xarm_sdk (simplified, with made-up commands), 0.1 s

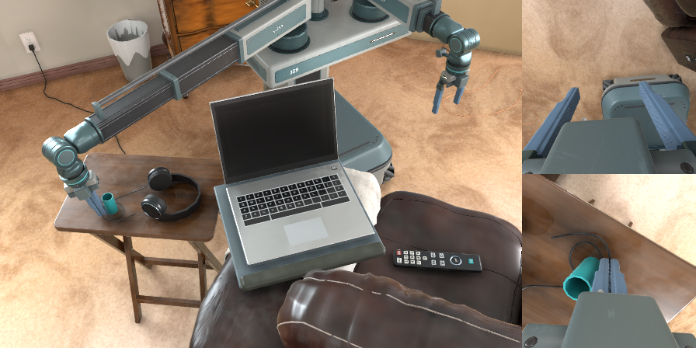R 320 -942 633, 7 13 -99, -21 -97 -14, 1. L 476 172 631, 0 0 -100, 0 -100 0, 80. Camera 1334 -925 1734, -61 29 -74, 48 88 -5
right.set_servo_cartesian([320.5, -942.2, 632.6, -171.7, -2.2, -12.7])
right.set_gripper_position(7)
left.set_servo_cartesian([476.2, 171.7, 631.3, -179.9, 0.1, 0.0])
left.set_gripper_position(850)

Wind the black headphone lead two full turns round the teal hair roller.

right.set_servo_cartesian([333.0, -935.9, 632.5, -172.1, -1.9, 4.8])
right.set_gripper_position(0)
left.set_servo_cartesian([476.2, 171.7, 631.4, -179.9, 0.1, 0.0])
